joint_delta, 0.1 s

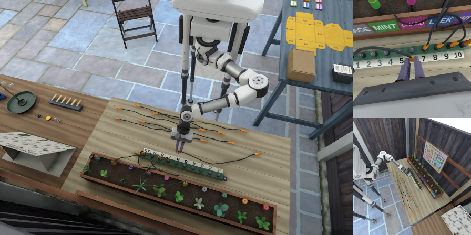R joints -59 99 101 124 -58 -62 -83, 764 -13 113, 56 -3 -83, 9 -99 10, 12. Torso joints 653. Base. Camera 1146 114 1151, -48 -16 -86, -29 96 -2

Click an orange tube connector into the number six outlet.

R525487528465564518532489 B500500500
